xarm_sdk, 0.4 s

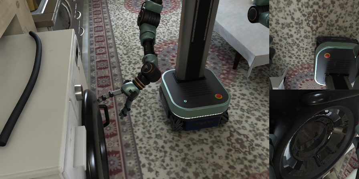R 450 -605 601, 21 -80 -56, -2 57 -82, 126, tips 0 -72 147, 12 74 147, -12 74 147. L 432 238 657, 0 0 -100, 0 -100 0, 126, tips 0 75 145, 12 -74 147, -12 -74 147. Camera 1149 -593 1303, -75 10 -66, 16 99 -4
right.set_servo_cartesian([450.3, -605.4, 601.5, -124.1, 5.8, -169.3])
right.set_gripper_position(850)
right.move_thumb(0.0, -72.3, 146.5)
right.move_index(11.5, 73.7, 146.7)
right.move_middle(-11.5, 73.7, 146.7)
left.set_servo_cartesian([431.8, 237.8, 656.7, 180.0, 0.1, 0.0])
left.set_gripper_position(850)
left.move_thumb(0.0, 75.2, 145.4)
left.move_index(11.5, -74.1, 146.5)
left.move_middle(-11.5, -74.1, 146.5)

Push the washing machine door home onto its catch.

right.set_servo_cartesian([446.0, -590.5, 605.4, -125.2, 5.7, -169.3])
right.move_thumb(0.0, -79.4, 144.4)
right.move_index(11.5, 73.6, 146.8)
right.move_middle(-11.5, 73.6, 146.8)
left.set_servo_cartesian([432.8, 236.6, 657.5, 180.1, 0.1, 0.0])
